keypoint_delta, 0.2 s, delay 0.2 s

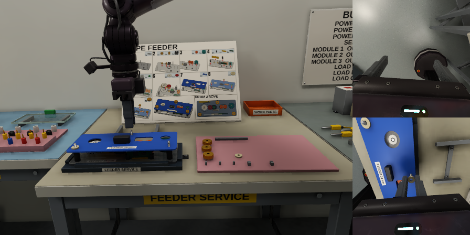R -130 221 653, 0 100 0, 2 0 100, 17. L -430 150 268, 0 100 0, 65 0 76, 110. Base. Camera 307, -1 31 95, 100 4 0

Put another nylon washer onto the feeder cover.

R500510500500499516499499484 L500500500500500500500499500 B500500500
